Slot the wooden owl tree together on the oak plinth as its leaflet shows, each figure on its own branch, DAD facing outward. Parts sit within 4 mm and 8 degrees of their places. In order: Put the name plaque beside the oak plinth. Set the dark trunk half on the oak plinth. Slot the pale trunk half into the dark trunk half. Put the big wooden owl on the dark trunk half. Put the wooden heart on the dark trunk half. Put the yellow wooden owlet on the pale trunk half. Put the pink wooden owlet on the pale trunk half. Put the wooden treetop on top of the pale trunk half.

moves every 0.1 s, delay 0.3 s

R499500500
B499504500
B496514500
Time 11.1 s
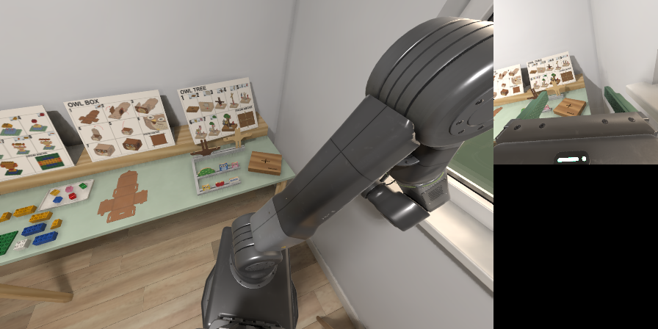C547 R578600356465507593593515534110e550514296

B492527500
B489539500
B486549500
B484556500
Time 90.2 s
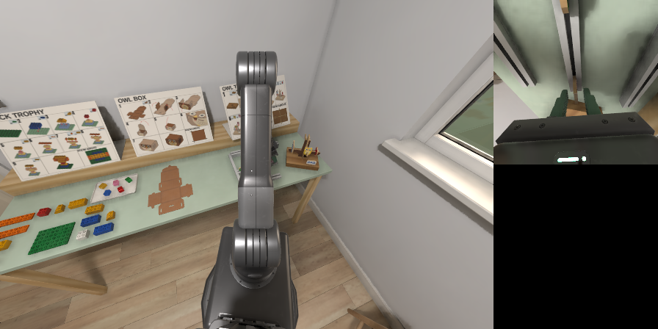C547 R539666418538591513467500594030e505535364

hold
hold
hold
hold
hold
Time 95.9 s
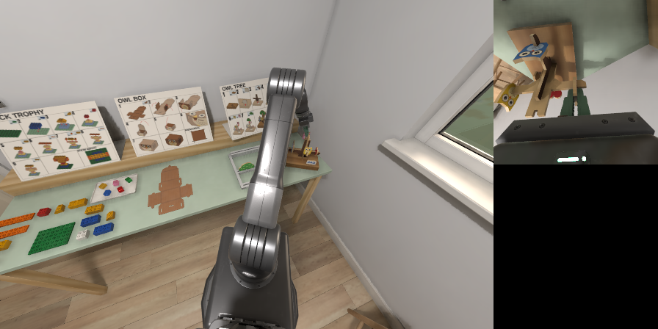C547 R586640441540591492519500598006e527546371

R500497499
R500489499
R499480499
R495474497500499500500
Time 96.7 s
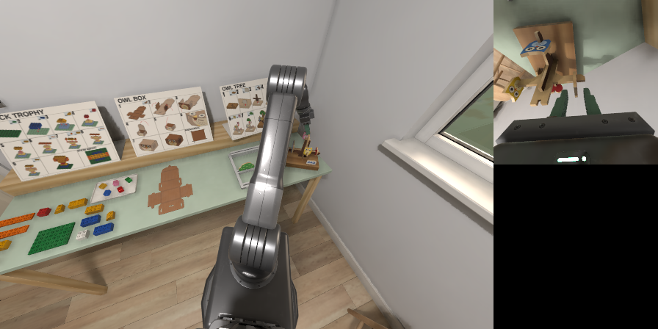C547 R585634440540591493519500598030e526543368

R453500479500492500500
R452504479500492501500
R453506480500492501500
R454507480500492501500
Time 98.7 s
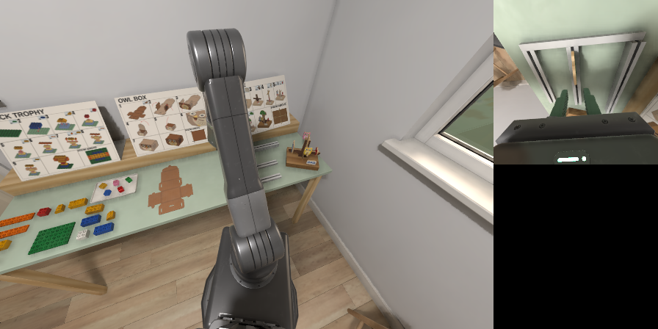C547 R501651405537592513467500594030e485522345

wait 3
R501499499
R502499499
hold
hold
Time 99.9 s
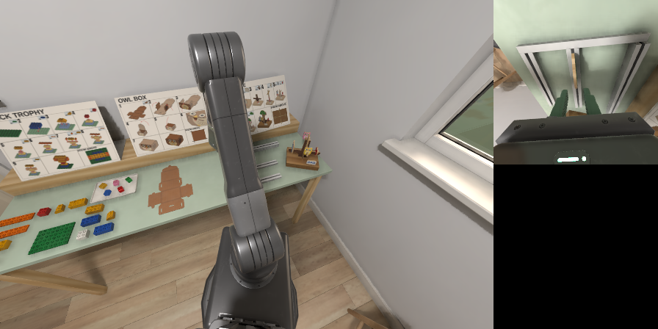C547 R501654405537592513467500594030e484524346

R500519499
R500514499
hold
R501502498
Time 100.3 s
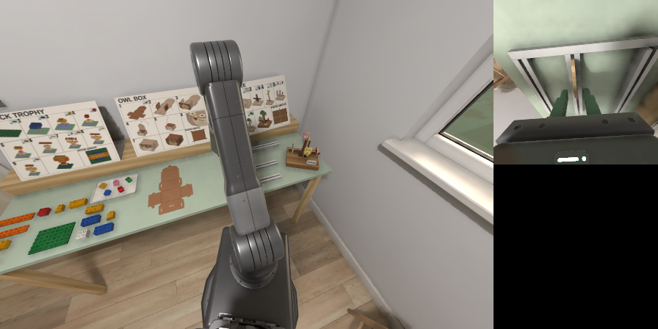C547 R502662405537592513467500594030e483528353

hold
R500499499500500500470
R500499500
hold
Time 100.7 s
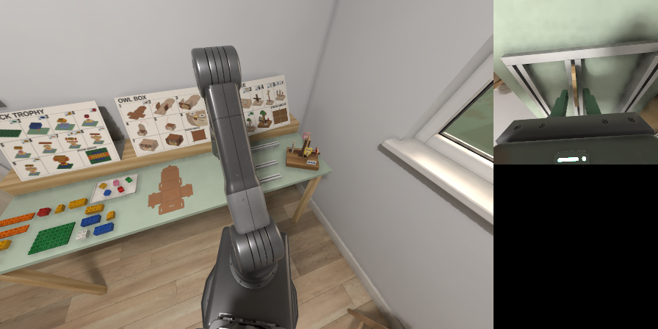C547 R502666405537592513467500594030e482531355

hold
hold
hold
R500498499
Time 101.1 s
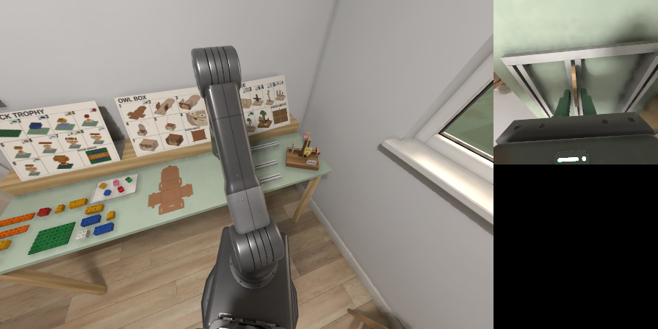C547 R502666405537592513467500594009e482531356

R500491499
R502483499
R508477500500501500500
R515474503500503500500
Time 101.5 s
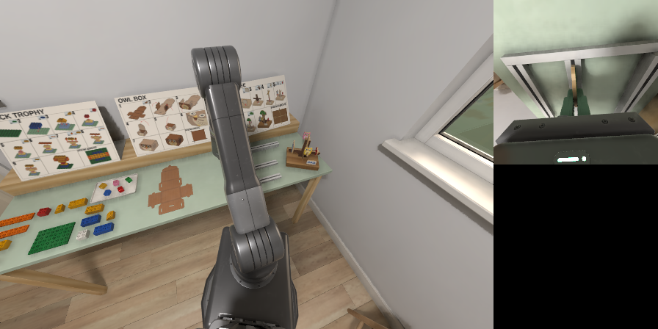C547 R502666405537592513467500594006e482531355

R526470506500505500500
R535468508500507500500
R540468508500507500500
R541469509500507499500
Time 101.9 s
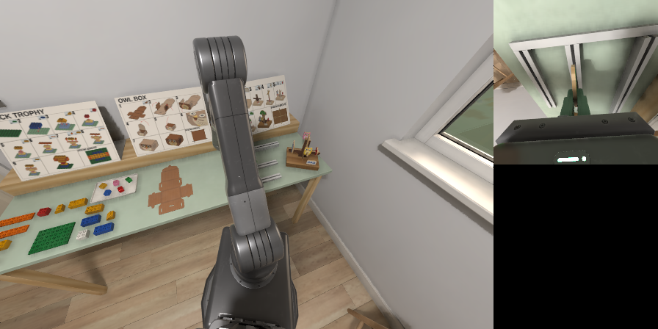C547 R506656406537592512470500595006e486526350

R541470509500508499500
R541471509500508499500
R542471509500508500500
R543472510500508500500
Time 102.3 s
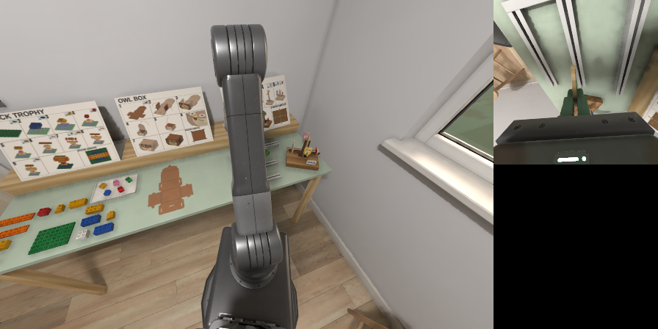C547 R523642410538592508480500598006e495520345

R544473510500508499500
R544474510500508499500
R543475509500508499500
R543475509500508499500
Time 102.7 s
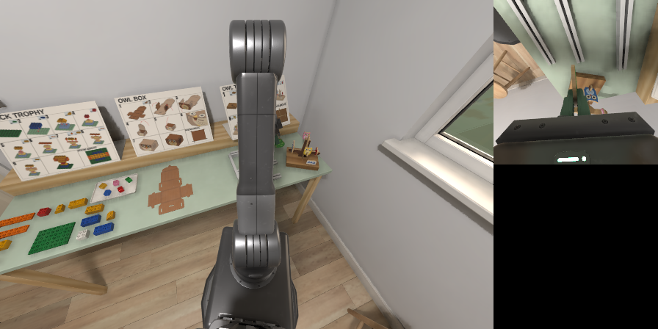C547 R541630415538593503492500600006e504519342

R544475510500508499500
R545477510501509500500
R544480510501509500500
R541484509500508499500
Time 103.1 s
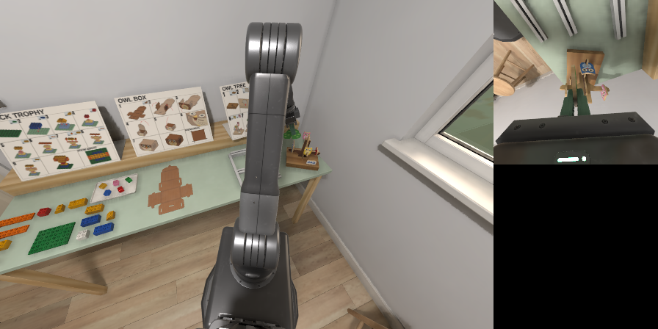C547 R560619419539592498504500600006e512520344

R532493507500506499500
R522501505500504500500
R511507502
R503510500
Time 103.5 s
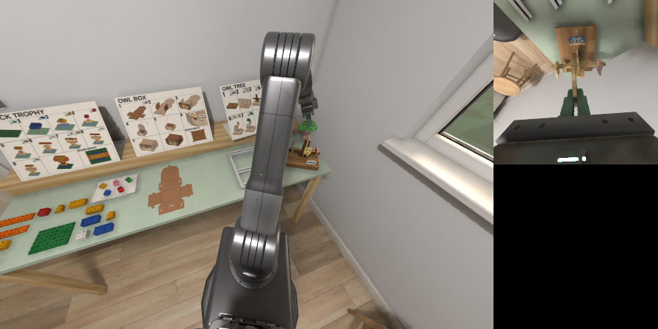C547 R579612424538592494517500599006e520524349

R499507499
hold
hold
hold
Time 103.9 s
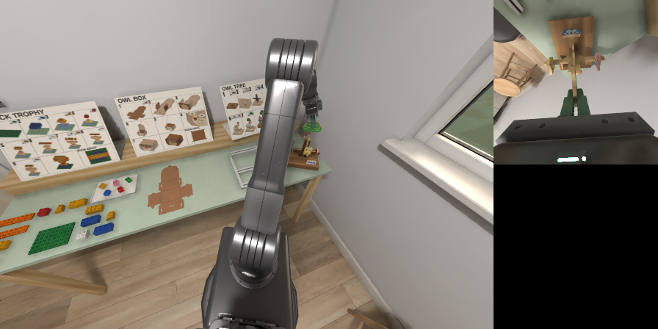C547 R583615425538592492519500598006e523527352

hold
hold
R498499499
hold
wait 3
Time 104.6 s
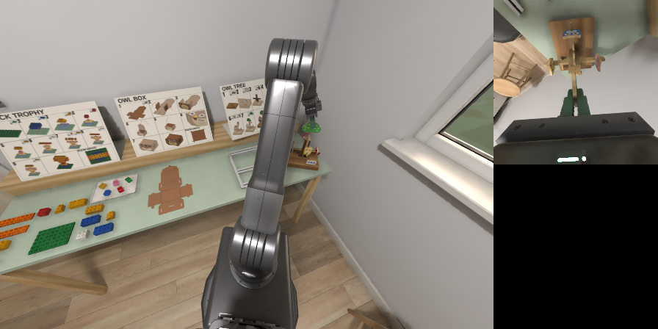C547 R583615425538592493519500598006e523527352

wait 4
R501506499
R502513499
R501514499
R500510499
R500508499
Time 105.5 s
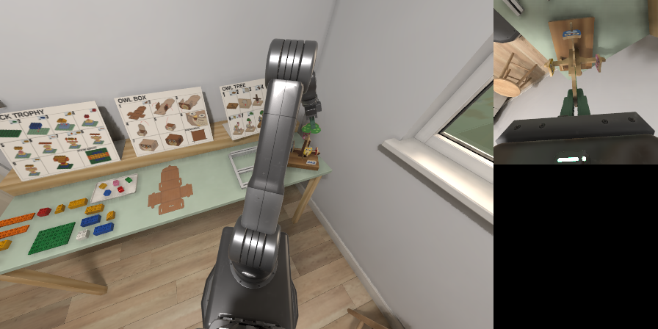C547 R583617425538592492519500598006e523527353

R500507499
R499506499
R499506499
R499506499
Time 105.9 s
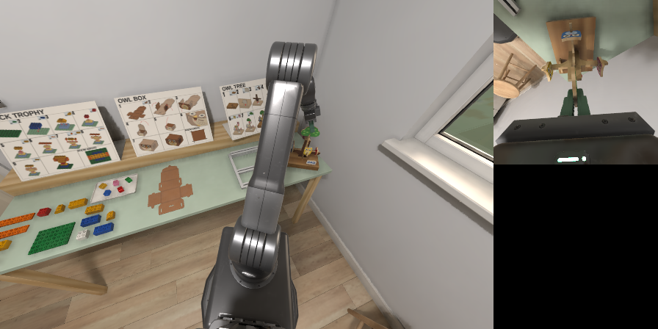C547 R583622425538592493519500598006e524529354

R500506499
R500507499
R499507499
R499504499
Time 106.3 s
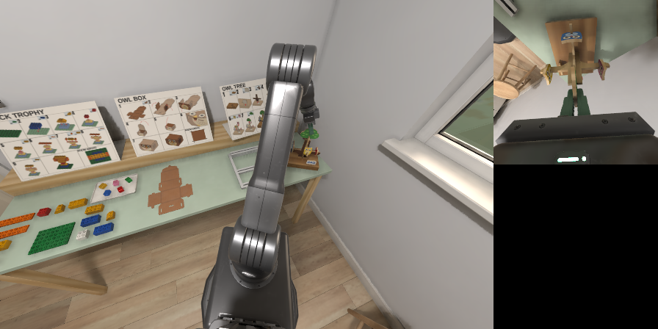C547 R583625425538592493519500598006e524530355

hold
hold
R500501499500500500524
hold
hold
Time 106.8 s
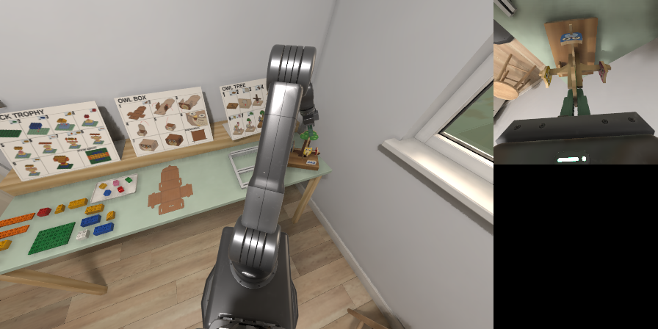C547 R583627425538592493519500598006e525530356

R499501499
hold
hold
R499493499
R499484499
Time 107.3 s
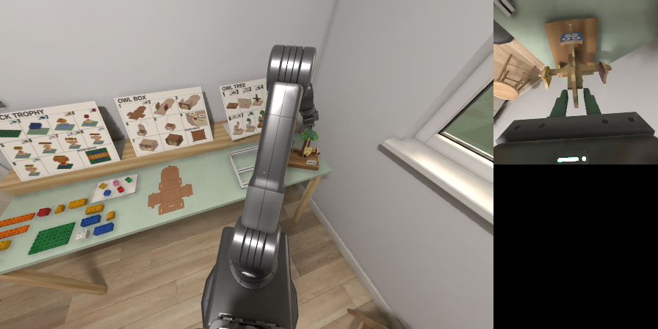C547 R583628424538592493519500598030e525531356

R498474498500500500540
R497468497500500500540
R488467491500500500540
R474470482500500500540
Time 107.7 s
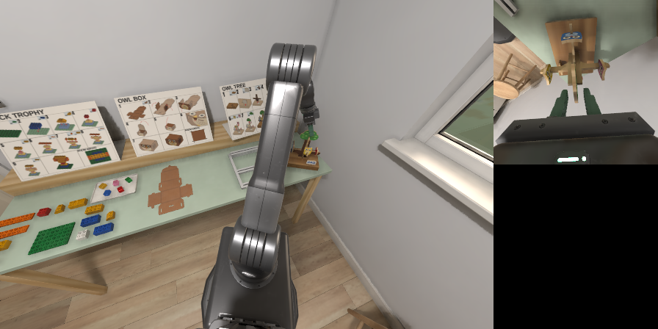C547 R583624424538592493519500598030e524530355

R463476475500500500540
R458484471500500500531
R458491471
R460494472
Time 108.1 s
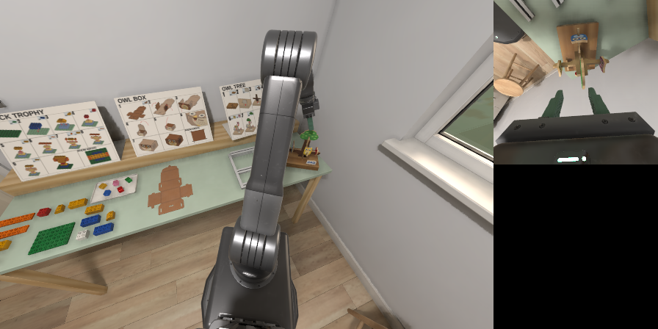C547 R575610419538592493519500598059e520523347

R466496476
R475498482
R486499489
R494499495
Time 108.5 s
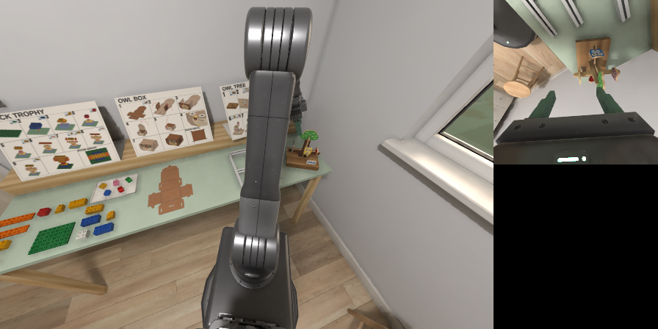C547 R558607408538592493519500598080e512514334

hold
hold
hold
hold
